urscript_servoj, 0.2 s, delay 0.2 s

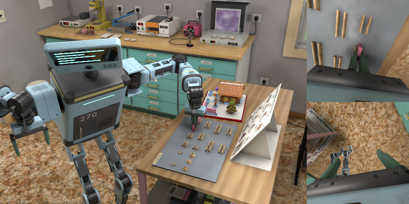R joints 34 115 16 127 123 -92 40, 328 -375 261, 0 0 -100, 0 -100 0, 110. L joints 104 95 -86 122 -94 82 -31, 348 475 38, 0 0 -100, -85 -53 0, 7. Torso joints 399. Base. Camera 1457 -499 1012, -74 47 -49, 56 83 -4
servoj([0.5961, 2.0013, 0.2799, 2.2139, 2.1525, -1.6124, 0.6913]) # right
rq_move(0) # right
servoj([1.8165, 1.6649, -1.4991, 2.1283, -1.6338, 1.4235, -0.5470]) # left
rq_move(239) # left
set_torso([0.399])
set_base([0.000, 0.000, 0.0000])

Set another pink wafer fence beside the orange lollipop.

servoj([1.8530, 1.6832, -1.4300, 2.1372, -1.5788, 1.5140, -0.5594]) # left
rq_move(255) # left
set_base([0.000, 0.000, 0.0001])
